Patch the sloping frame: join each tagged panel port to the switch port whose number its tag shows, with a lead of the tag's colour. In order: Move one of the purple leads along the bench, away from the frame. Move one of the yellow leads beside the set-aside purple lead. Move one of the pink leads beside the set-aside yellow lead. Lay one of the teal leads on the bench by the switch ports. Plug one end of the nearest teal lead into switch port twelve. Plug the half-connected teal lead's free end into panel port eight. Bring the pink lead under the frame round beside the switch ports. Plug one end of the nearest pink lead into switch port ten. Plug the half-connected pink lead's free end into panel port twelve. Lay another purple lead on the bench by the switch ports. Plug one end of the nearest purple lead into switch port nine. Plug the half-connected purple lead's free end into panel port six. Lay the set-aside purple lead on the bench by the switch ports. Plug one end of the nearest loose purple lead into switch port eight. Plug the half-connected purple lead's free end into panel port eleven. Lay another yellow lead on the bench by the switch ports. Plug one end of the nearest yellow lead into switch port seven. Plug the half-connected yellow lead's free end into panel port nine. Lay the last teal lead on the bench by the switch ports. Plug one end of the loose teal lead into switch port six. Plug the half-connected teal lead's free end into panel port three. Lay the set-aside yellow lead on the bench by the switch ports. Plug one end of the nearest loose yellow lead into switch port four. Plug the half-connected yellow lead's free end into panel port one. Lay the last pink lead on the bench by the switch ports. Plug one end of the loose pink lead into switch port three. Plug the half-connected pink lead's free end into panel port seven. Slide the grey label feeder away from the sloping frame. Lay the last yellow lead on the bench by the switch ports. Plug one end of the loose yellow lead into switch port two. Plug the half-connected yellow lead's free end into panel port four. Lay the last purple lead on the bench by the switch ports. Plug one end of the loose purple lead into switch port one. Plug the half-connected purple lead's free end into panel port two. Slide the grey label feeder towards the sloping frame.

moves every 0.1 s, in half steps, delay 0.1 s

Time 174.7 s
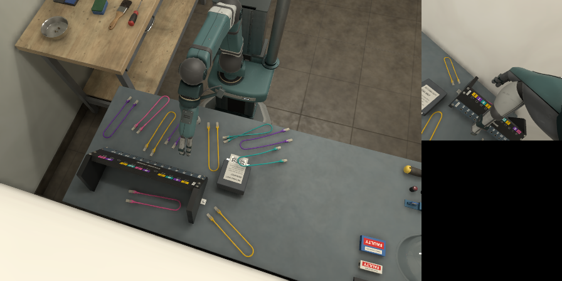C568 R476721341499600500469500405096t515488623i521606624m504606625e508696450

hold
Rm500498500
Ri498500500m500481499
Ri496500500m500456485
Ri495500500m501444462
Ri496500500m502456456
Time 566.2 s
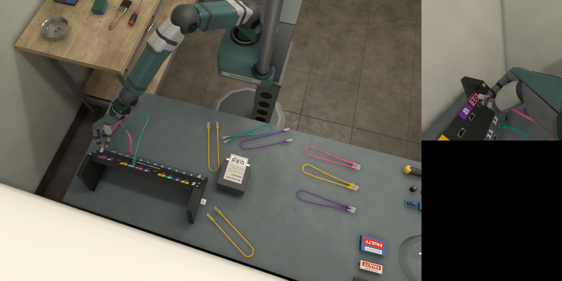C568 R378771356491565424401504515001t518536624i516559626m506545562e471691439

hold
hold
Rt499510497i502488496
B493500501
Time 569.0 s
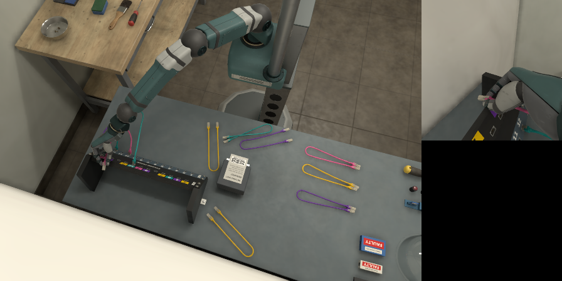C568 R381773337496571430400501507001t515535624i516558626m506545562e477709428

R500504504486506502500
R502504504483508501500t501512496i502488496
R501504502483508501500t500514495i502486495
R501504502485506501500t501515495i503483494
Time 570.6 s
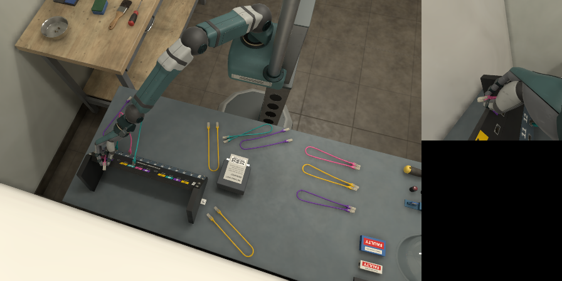C568 R381773338488554417401502516000t513536624i521557626m506545563e477707428

R502490514482506504500t504510497i497489496
R503494525486506502500
R503496534490506502500
R503498539494506501500
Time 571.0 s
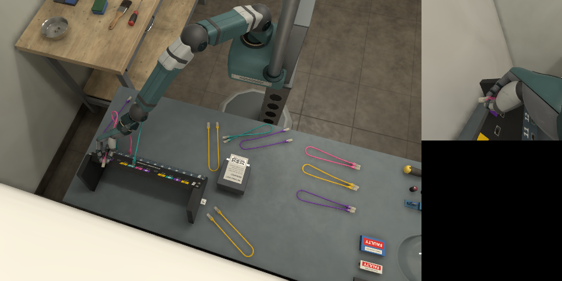C568 R381771340483544412402501520001t512536624i516558626m506545563e477704430

R504500540
R502502541498504501500
R498508538500504500500
R496514533502504499500
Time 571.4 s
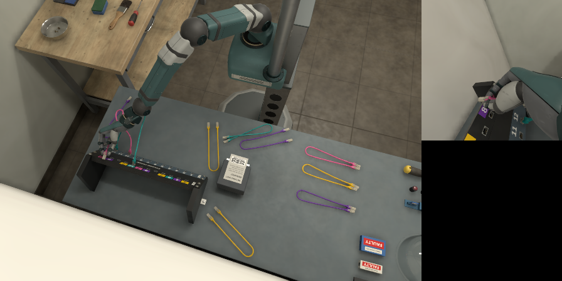C568 R382771349479540411403502524001t513535624i516558626m506545562e478700433

R493518528506502499500
R492522526508502498500
R491520524507502497500
R493516519505502497500
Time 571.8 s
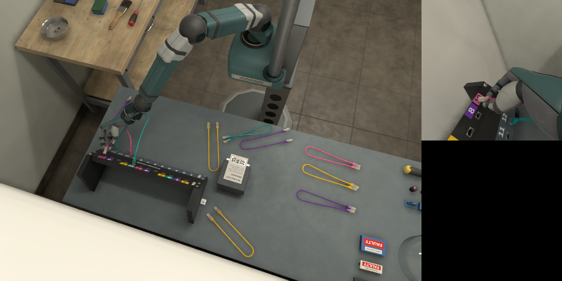C568 R381774354477542412403501526001t513535624i516558626m506545562e476699435

R496508511
hold
hold
hold
R497498499508498494500
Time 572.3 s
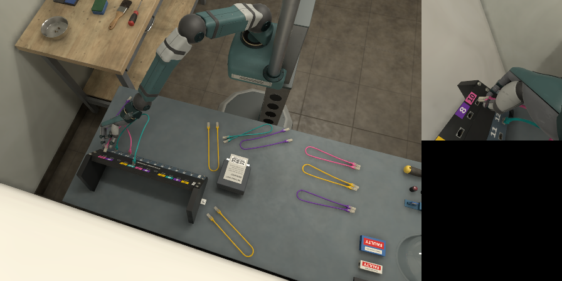C568 R379777357477545414404502527001t513535624i516558626m506545562e476699435

R496496497515498489500
R496494497521496483500t502512496i502487495
R496494497526496479500t502511497i502488496
R494492496526494476500t502512496i502487495
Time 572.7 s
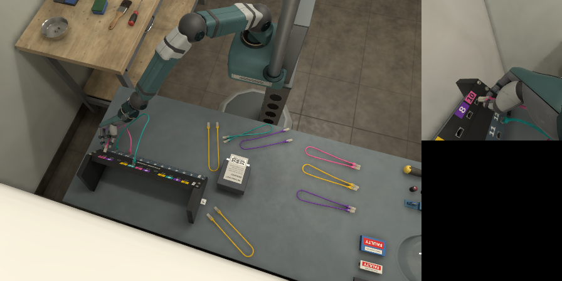C568 R379776357482554418403506525001t513535624i516558626m506545562e476698436

R494492496526494476500t502513496i502487496
R494494496525494477500t502512496i502488496
R496496495522494481500
R495500494514496487500
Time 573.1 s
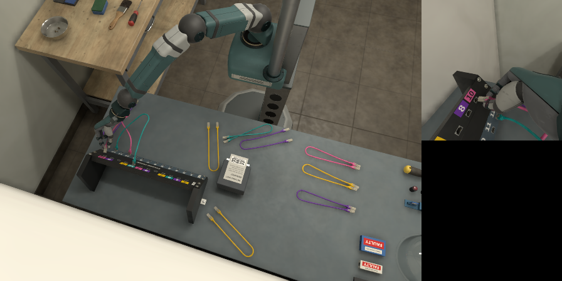C568 R378776357494569428404516524001t513535624i516558626m506545562e476700435

R496506491506498495500t502511497
hold
R501502497
hold
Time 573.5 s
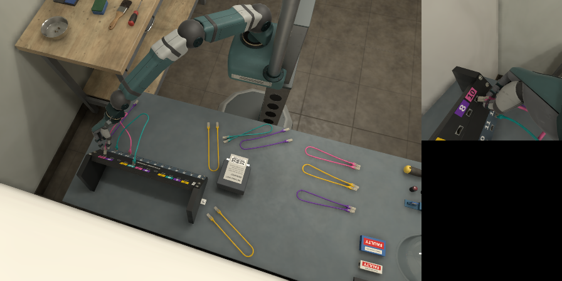C568 R378777355501575434405522523001t513535624i517557626m506545562e474704434

R500500500
R500500500500500500500
hold
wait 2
R500502500497502499500
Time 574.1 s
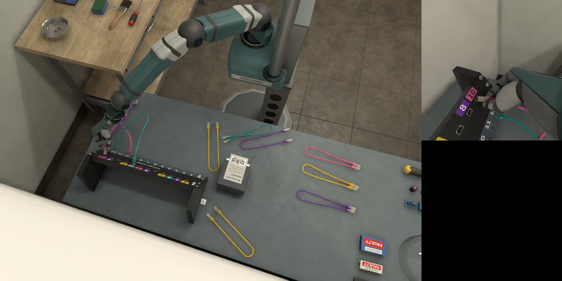C568 R378776355501575434405522523001t513535625i517557626m506545562e474704434

hold
R501502502497502499500
hold
hold
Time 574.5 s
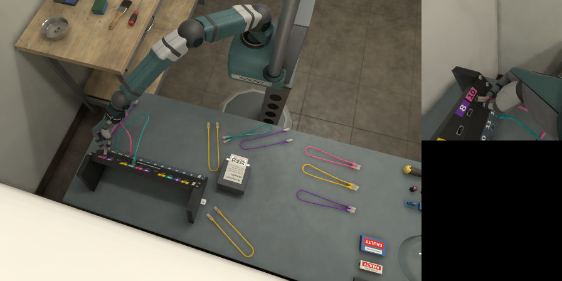C568 R378777355500574433406522524001t513535625i517557626m506545562e474704434

hold
R499502498
R498502496
hold
hold
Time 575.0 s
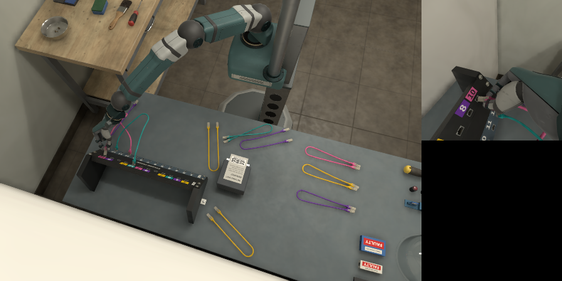C568 R378777355501574433406523524001t513535625i517557626m506545562e474705434

hold
R499500498
R498502496
hold
hold
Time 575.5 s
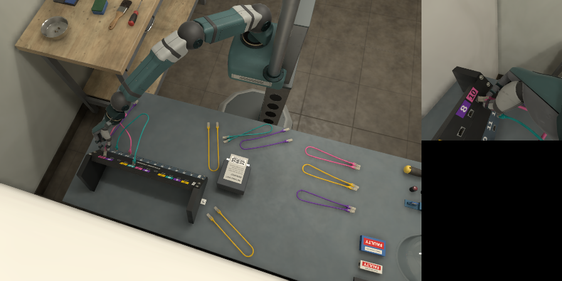C568 R377777354501574432406523524001t513535625i517557626m506545562e474705433

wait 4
R500502500
hold
R500502500
hold
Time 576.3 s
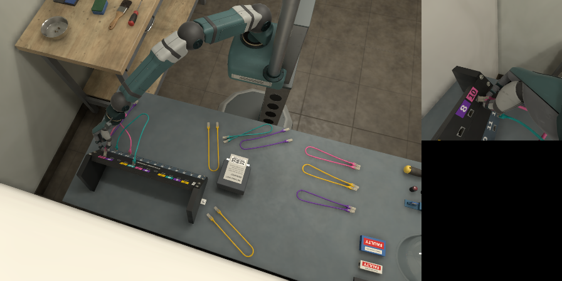C568 R377778354501574432406523524001t513535625i517557626m506545562e474706433

R500502500
hold
hold
hold
